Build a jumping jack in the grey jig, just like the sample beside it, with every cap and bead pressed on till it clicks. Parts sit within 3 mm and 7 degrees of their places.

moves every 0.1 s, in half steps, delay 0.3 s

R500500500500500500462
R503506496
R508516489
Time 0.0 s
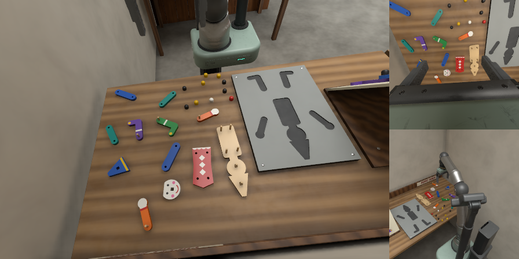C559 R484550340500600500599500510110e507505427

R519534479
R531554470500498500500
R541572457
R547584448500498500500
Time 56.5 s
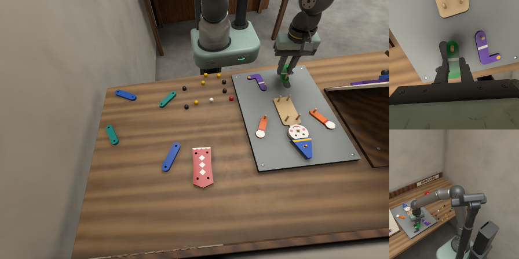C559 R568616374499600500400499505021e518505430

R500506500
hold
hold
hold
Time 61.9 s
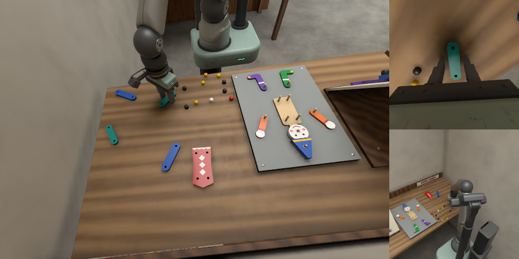C559 R462628361500600500422500563038e491509422

R500500500500500500462
hold
hold
hold
R500494500
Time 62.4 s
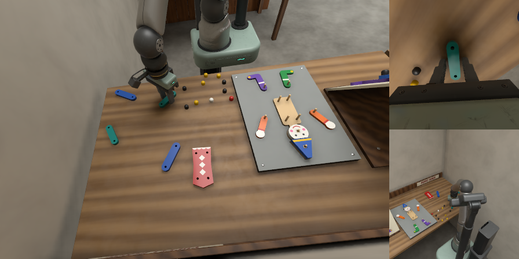C559 R462628361500600500422500563021e491509422

R500482500
R507464497500502500500
R518444493500506500500
R540438486500514500500
R570444476500524500500
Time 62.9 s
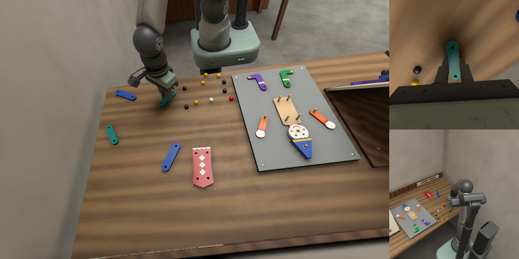C559 R462626361500600500422500563021e492509423

R592460468500530500500
R603476464500534500500
R606490463500538500500
R608496463500538500500
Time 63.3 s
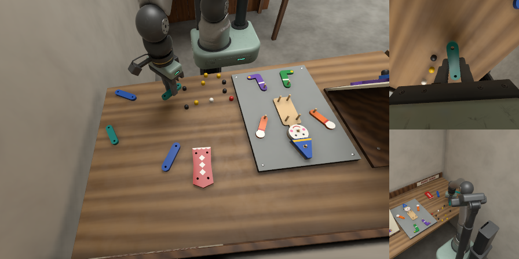C559 R471614358500600500430500571021e498505429

R608500463500538498500
R610500461500538498500
R608500463500538500500
R608500463500538500500
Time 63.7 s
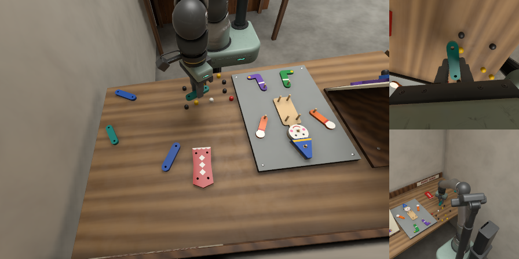C559 R492611351499600500449500586021e504505427

R608502463500538500500
R608502463498538498500
R603500464498536498500
R595502466500532500500
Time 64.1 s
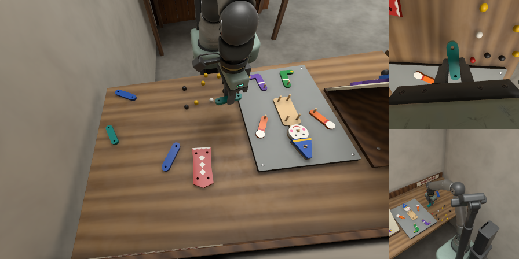C559 R516611343500600500476500597021e510508420

R581504472500528500500
R564504478500522500500
R542508484500516500500
R522512492
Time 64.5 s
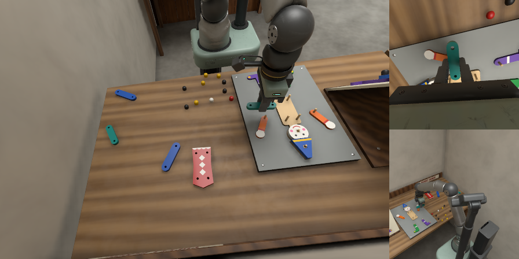C559 R542611334500600500506500600021e519512411

R507510497498502498500
hold
hold
hold
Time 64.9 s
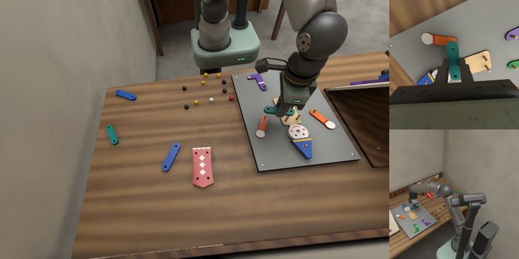C559 R553613330500600500518500598021e524516407

R500508500
R500514500
R500518500
R500518500
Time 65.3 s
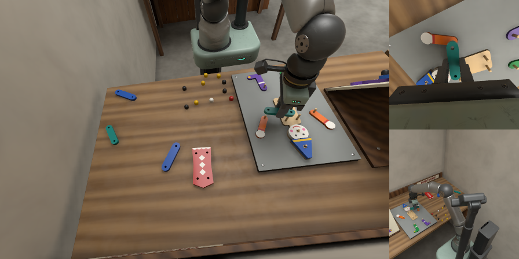C559 R553613330501600500519500598021e523516407

R500518500
R500516500
R500516500
R500516500
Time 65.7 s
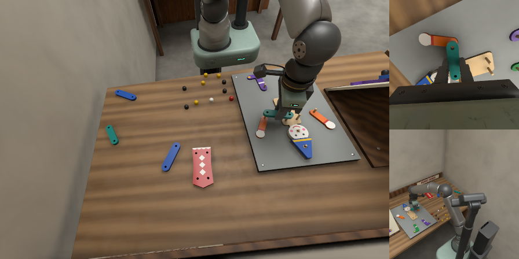C559 R553616330501600500519500598021e524517405

R500516500
R500516500
R500510500
hold
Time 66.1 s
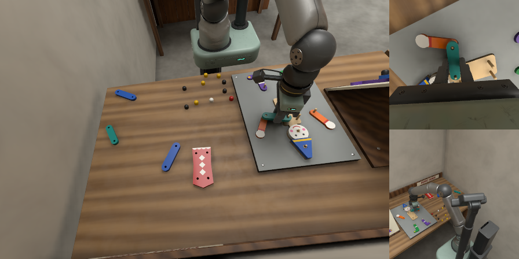C559 R553621330501600500519500598021e524518404

hold
R500500500500502500517
hold
hold
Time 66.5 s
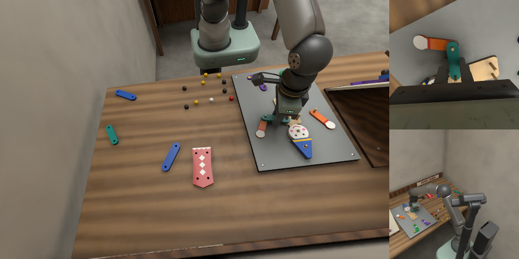C559 R553623330501600500519500598021e524518403

hold
R500494500
R500482500
R488472500500502500500
R465466499500506500500
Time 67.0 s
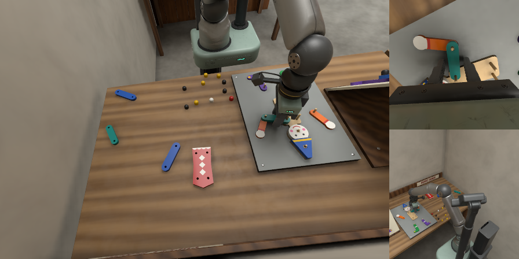C559 R553623330501600500520500598038e524518403

R437472497500510500500
R409486498500514500500e476488516
R391496496500518500500
R382498496502522500500
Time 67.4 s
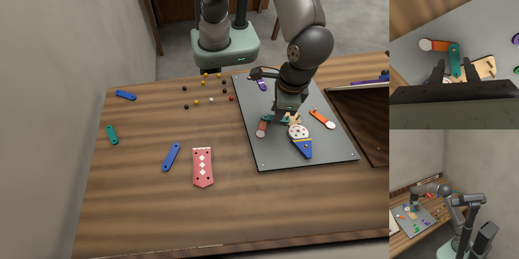C559 R549617330501600500522500598038e522516406

R380500496502522500500
R380500496500520500500
R382500496500520502500
R380500496500520502500
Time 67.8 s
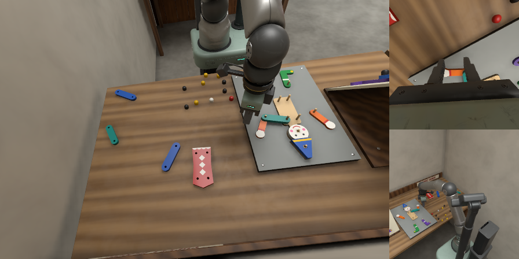C559 R526615329501600500535500594038e516514408

R382500496500520500500
R380500496500520500500
R381500494500520500500
R381500494500520500500
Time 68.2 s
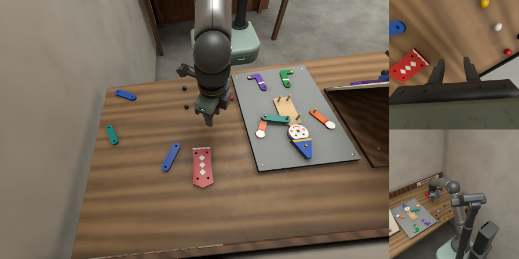C559 R500615328500600500549500587038e508514408

R380500496500520502500
R382502496500522502500
R382502496500522500500
R381500494500520500500
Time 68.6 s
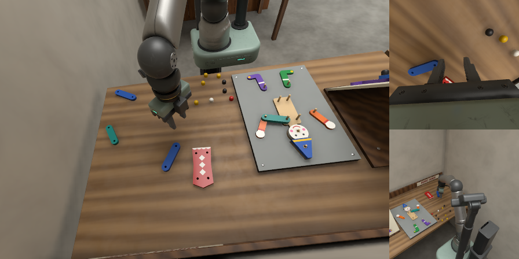C559 R473615327501600500562499578038e498517404

R380500496500520500500
R382500496500520502500
R391500496500518502500
R405502495500516500500
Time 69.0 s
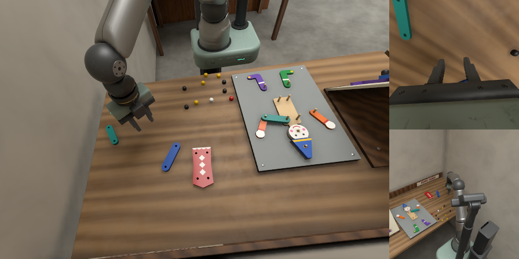C559 R446615326500600500574500567038e487524399

R429508498500512500500
R460514498500508502500
R484512499
hold
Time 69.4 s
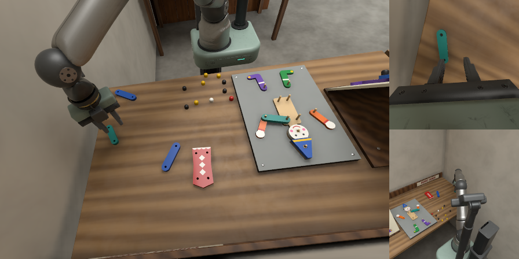C559 R422615325500600500583499556038e475534394

hold
hold
hold
R500510500
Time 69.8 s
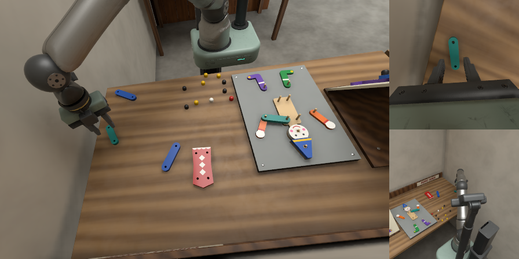C559 R416618324500600500585500553038e472537392

R500520500
R500530500
R500536500
R502534500
